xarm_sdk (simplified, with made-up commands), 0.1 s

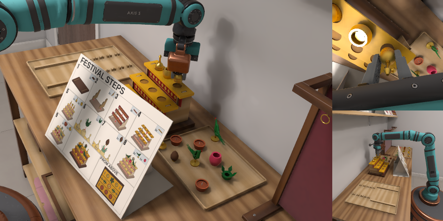R 773 214 949, 0 0 -100, 94 -35 0, 28. Base. Camera 457 -769 1543, 23 78 -59, 97 -21 10
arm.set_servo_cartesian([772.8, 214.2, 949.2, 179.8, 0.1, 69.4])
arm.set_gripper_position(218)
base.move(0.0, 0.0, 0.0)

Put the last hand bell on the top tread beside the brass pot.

arm.set_servo_cartesian([772.5, 214.4, 946.4, 179.8, 0.0, 69.3])
arm.set_gripper_position(0)
base.move(0.2, 0.1, 0.0)
